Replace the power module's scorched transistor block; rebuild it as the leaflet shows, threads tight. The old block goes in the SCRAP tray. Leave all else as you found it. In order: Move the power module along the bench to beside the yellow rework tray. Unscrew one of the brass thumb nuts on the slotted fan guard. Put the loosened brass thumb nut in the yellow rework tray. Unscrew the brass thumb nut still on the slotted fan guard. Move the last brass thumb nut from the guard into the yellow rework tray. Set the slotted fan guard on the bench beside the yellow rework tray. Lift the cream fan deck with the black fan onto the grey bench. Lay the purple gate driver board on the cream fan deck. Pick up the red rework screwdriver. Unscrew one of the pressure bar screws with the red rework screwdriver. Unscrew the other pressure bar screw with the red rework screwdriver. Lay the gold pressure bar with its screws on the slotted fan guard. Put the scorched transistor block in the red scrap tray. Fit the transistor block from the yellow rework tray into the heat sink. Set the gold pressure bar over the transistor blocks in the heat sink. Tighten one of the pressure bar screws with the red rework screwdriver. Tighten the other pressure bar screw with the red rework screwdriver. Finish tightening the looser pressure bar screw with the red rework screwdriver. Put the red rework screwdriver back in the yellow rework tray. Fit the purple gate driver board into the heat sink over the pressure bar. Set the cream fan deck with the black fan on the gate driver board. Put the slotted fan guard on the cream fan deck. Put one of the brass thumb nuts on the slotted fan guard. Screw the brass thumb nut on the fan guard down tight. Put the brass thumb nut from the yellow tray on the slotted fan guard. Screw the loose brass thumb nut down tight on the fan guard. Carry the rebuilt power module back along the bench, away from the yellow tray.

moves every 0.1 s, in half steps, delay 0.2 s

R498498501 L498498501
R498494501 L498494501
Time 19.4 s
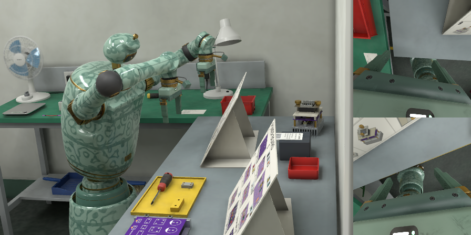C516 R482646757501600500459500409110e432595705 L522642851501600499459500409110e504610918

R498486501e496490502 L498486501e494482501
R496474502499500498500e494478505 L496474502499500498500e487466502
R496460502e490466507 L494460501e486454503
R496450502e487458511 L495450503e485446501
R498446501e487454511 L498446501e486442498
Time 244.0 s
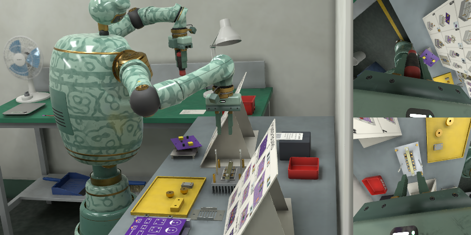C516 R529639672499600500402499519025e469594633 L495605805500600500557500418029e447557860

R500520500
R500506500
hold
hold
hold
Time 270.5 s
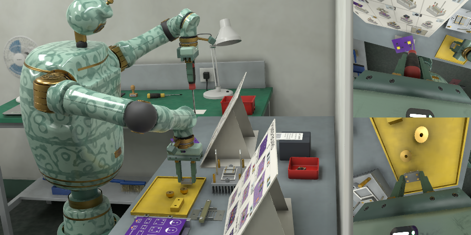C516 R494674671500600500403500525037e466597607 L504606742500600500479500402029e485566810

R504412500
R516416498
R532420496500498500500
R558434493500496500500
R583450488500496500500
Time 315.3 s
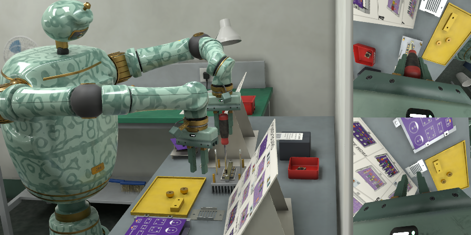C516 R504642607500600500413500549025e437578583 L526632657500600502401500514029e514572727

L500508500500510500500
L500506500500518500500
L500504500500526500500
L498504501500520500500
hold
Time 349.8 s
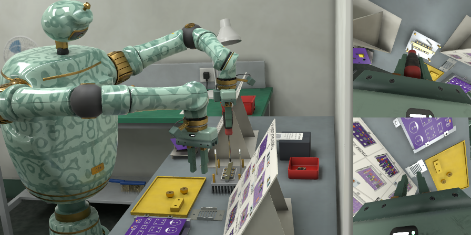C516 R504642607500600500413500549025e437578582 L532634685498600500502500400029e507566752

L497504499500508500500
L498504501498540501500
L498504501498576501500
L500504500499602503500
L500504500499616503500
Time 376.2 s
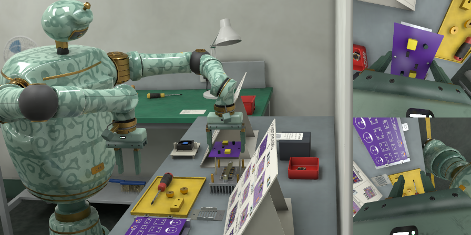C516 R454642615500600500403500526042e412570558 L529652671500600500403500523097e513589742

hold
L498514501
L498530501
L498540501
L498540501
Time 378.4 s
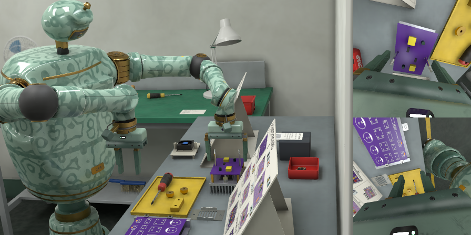C516 R454642615500600500403500526042e412570558 L528658671500600500403500523110e513592742

L463440529
L432470553
L411494572
L405506579
L409508587
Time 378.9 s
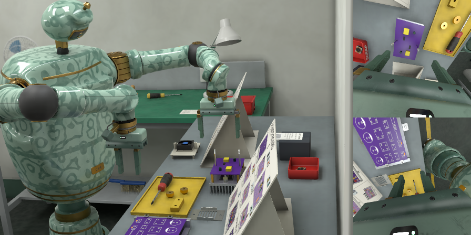C516 R454642615500600500403500526042e412570558 L521640677501600500403501523110e511583749

L420508592
L459504598501498502500
L496502602
L516498616502498504500
L515496633
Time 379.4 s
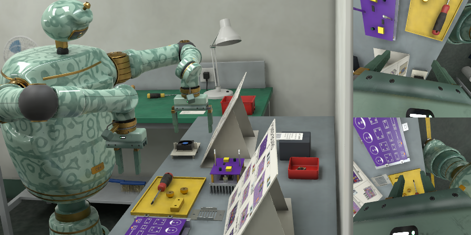C516 R454642615500600500403500526042e412570558 L502642700501600499402501522110e497584772

L501492644501498502500e363514589
L487492647e350518575
L472500640e347522556
L463512629502498499500e353522536
L458544601e375530518
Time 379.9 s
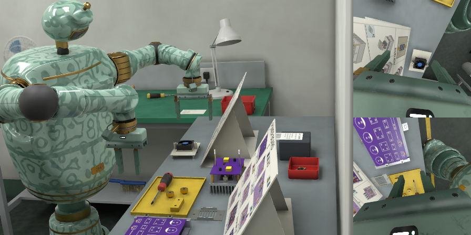C516 R454642615500600500403500526042e412570558 L504641733500600499402500521110e465587795

L460578568503498501500e409542504
Re499502498 L471606536e445552496
Re499500498 L482614513e473552491
L489604501e491544491
L496588500e498538492
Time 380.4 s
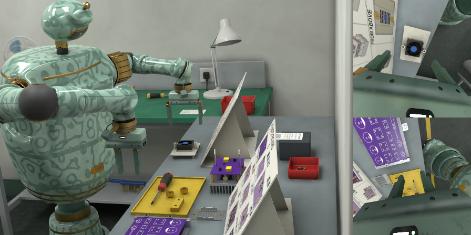C516 R454642615500600500403500526042e412570558 L495655756500600499402500520110e437597800

L498560501e509514496
L498538501e512494501
L498518501e508488503
Le503494501
hold
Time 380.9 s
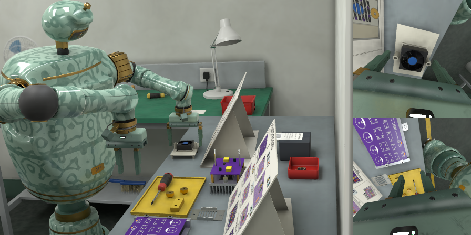C516 R454642615500600500403500526042e412570558 L494676756500600500402499520110e438603799

hold
L500508500
L498518501
L499522503
L500518500e499510498
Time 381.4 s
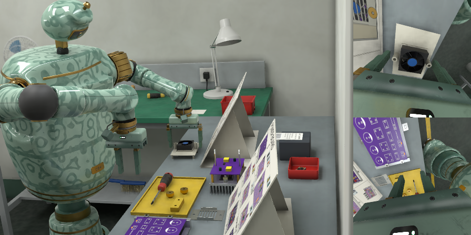C516 R454642615500600500403500526042e412570558 L494677756500600500402500520110e438603799

L500510500e499508498
Le497506499
hold
hold
L498498501500500500460
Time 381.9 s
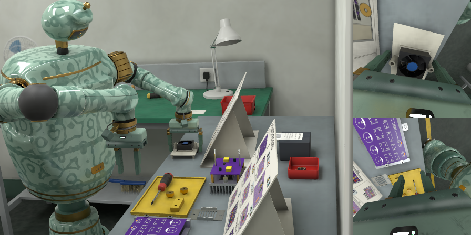C516 R454642615500600500403500526042e412570558 L494681756500600500402500520110e438605798

L498500501500500500460
L500500500500500500460
L500500500500500500490
L500494500500500500490
L500472500500500500490
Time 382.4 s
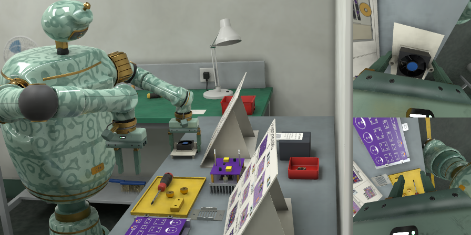C516 R454642615500600500403500526042e412570558 L494681756500600500402500520097e438605798

L500444500e495478504
L499422498e490470507
L502410499e493466508
Re500498500 L504406498e503460507
Re499502498 L509408496e512460506
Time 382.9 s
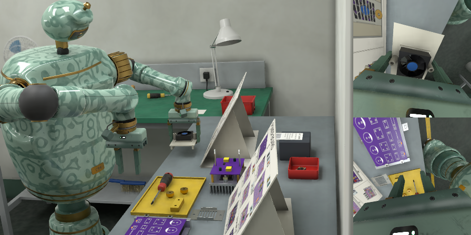C516 R454642615500600500403500526042e412570558 L494668756500600500402500520097e437601799

L520412481e533462504
L530422465e558464501
L538440432e598468490
L544458399e628474480
L538480373500500500500e648480462
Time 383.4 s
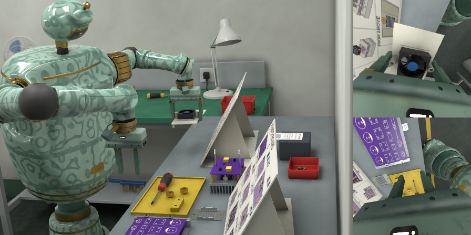C516 R454642615500600500403500526042e412570558 L498646751500600500402500519097e442591800

L526492361e652484442
L507500354e648490424
L494498354
L479498366
L474498377
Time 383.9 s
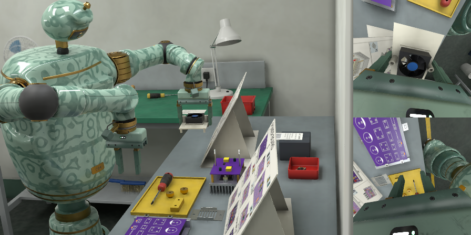C516 R454642615500600500403500526042e412570558 L504643717500600501402499519097e480585788

L491500384497502499500
L517500387
L541498387
L554498387499502498500
L561498388
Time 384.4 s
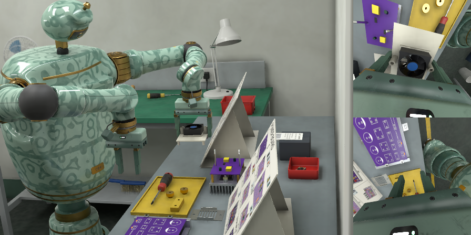C516 R454642615500600500403500526042e412570558 L503643686499600501402499520097e505584761

L565498391e528494393
L568498393497502499500
L564500402
L545512432
L524524466498500496500
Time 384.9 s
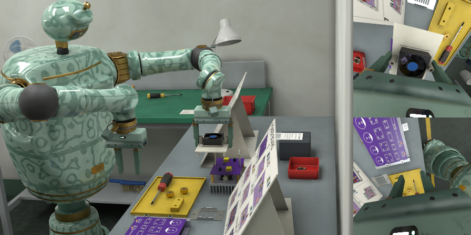C516 R454642615500600500403500526042e412570558 L519643657498600501403498522097e515584732

L509520491
hold
hold
hold
hold
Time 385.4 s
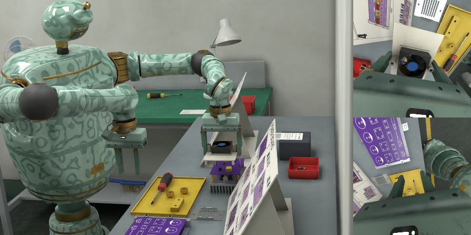C516 R454642615500600500403500526042e412570558 L524646650500600500403500522097e515587722

L501498502
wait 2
L503500521
L509500542
L513502563500502500500
L514502571
L513502569
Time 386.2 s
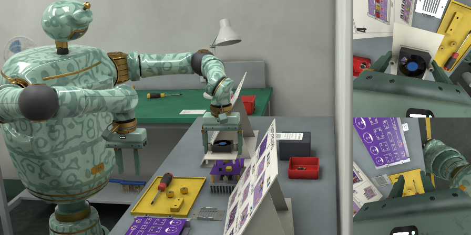C516 R454642615500600500403500526042e412570558 L525647654500600500402500522097e515587726

L512500561
L508500543
L504500527
L503500512
L502500504
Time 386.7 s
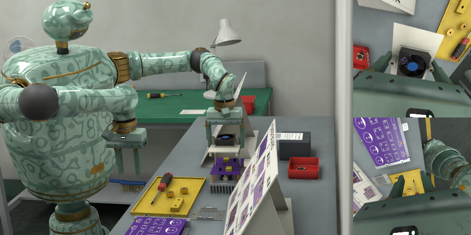C516 R454642615500600500403500526042e412570558 L528647670500600500403500523097e513587741

L498504501
L498508501
L498508501
L500508500
L500506500
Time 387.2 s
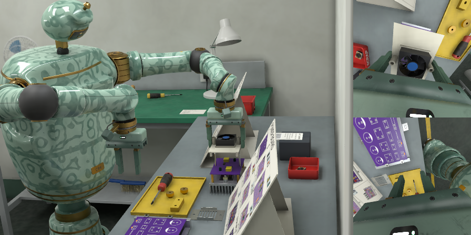C516 R454642615500600500403500526042e412570558 L529649671500600500403500523097e513588742

hold
hold
L498512501
L498528501
L498538501
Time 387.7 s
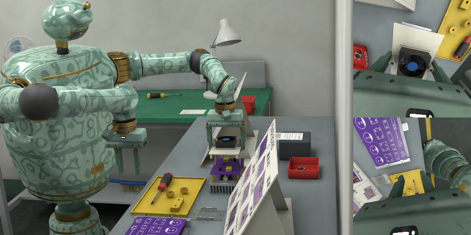C516 R454642615500600500403500526042e412570558 L529650671500600500403500523097e513589742

L500538500
L498538501
L499534503
L499526503
L498518501500500500500
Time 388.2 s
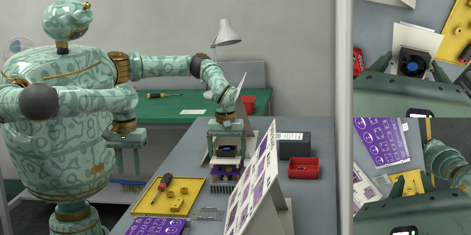C516 R454642615500600500403500526042e412570558 L529659671500600500403500523097e513593741

L498510501
L500502500500500500513
hold
hold
L498500501
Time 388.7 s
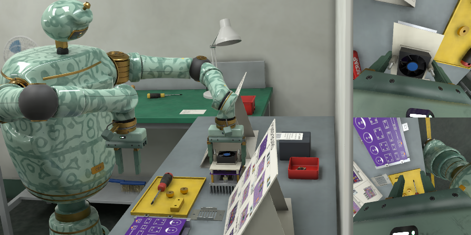C516 R454642615500600500403500526042e412570558 L529664671500600500403500523105e512595741

hold
hold
hold
L500472500
L500442500
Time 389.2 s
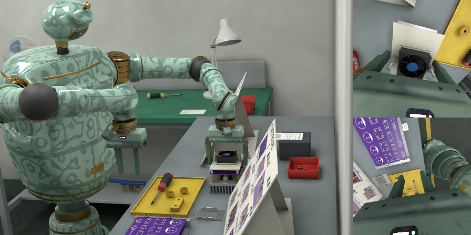C516 R454642615500600500403500526042e412570558 L529664671500600500403500523110e512596741

L500420500
L497416495500496500500
L488430466500472500500
L474452433502444499500
L463478405502420499500
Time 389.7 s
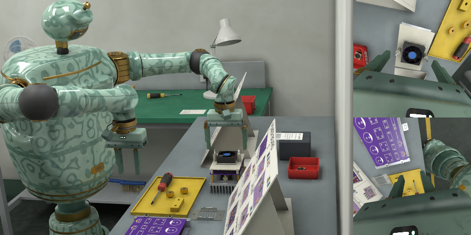C516 R454642615500600500403500526042e412570558 L528648670500600499402500520110e513589742

L459492389502408499470
L455498384500404500500
L454498382499402498500
L454500382499400498500
L456508386499404498500
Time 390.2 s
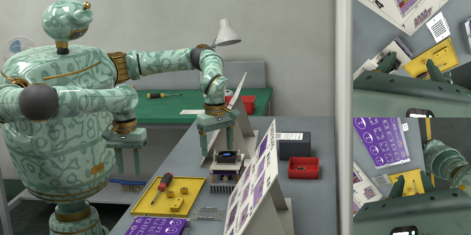C516 R454642615500600500403500526042e412570558 L518643644500600501415500447080e515581719

L460536399499414498500
L469568417497430499500
L480598450497456499500
L490614480497480499500
L498608496e489560483
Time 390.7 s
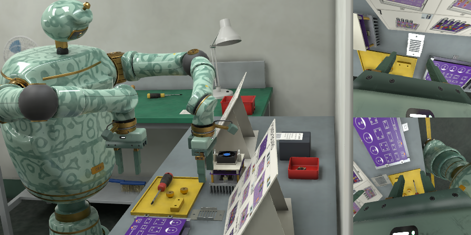C516 R454642615500600500403500526042e412570558 L508653618499600501474501403080e508580690

L501588502
L498562501
L499542503
L501520502
hold
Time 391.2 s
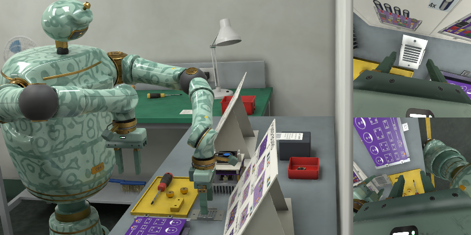C516 R454642615500600500403500526042e412570558 L508676617500600500479500402080e505594685

L498500501
hold
hold
hold
L497508504
L495516504
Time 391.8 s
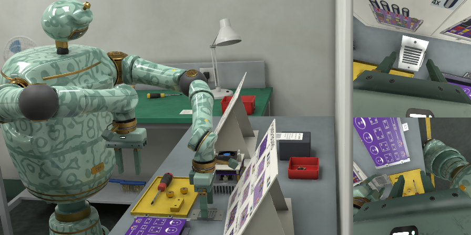C516 R454642615500600500403500526042e412570558 L508677617500600500479500402080e505596685

L497520504
L498518501
hold
hold
L500500500
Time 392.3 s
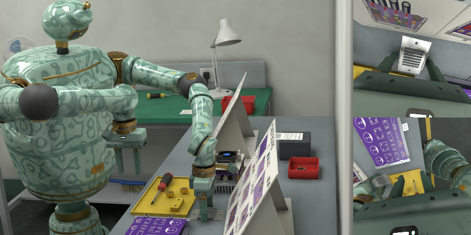C516 R454642615500600500403500526042e412570558 L507682617500600500479500402080e504598684

hold
hold
L498498501500500500460
L498498501500500500460
L500498500500500500460
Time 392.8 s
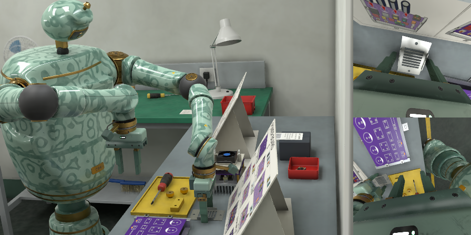C516 R454642615500600500403500526042e412570558 L507682617500600500479500402080e504599684

L500498500500500500490
L498494501500500500490
L498472501500500500490
L500446500
L502422499
L501412502
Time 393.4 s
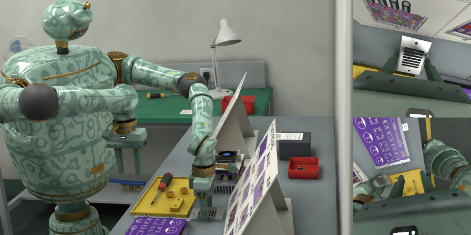C516 R454642615500600500403500526042e412570558 L507680617500600500479500402066e505597685

L502406504
L504406509
L510412522
L518422542
L532440571
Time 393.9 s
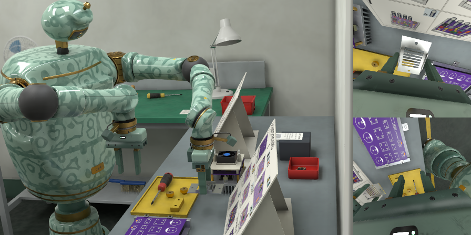C516 R454642615500600500403500526042e412570558 L508658618500600499479499402066e508584689

L545458594
L552478608
L552492612
L553500614503502501500
L553500614
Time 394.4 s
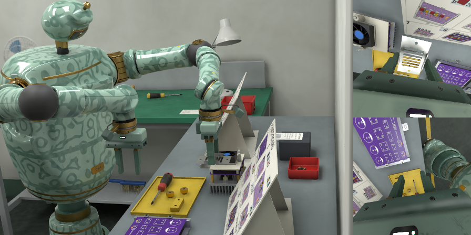C516 R454642615500600500403500526042e412570558 L517644637500600499479499402066e514575709

L553500614
L549502605
L534516575
L517528539
L506522513
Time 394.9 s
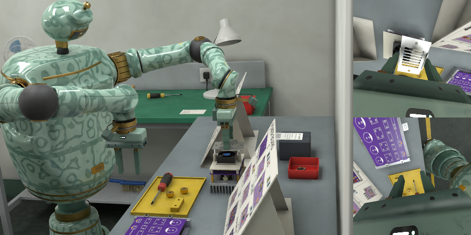C516 R454642615500600500403500526042e412570558 L531644665500600500478500403066e514577735

hold
hold
hold
hold
hold
L486500503500502500500
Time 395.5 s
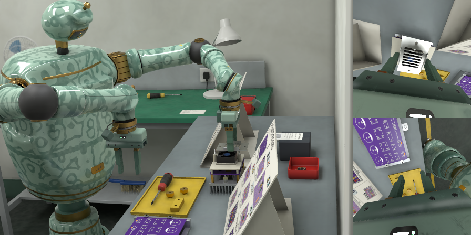C516 R454642615500600500403500526042e412570558 L533648670500600500478500403066e513579739

L476502505500504500500
L476502505
L481500502
L487500502
hold
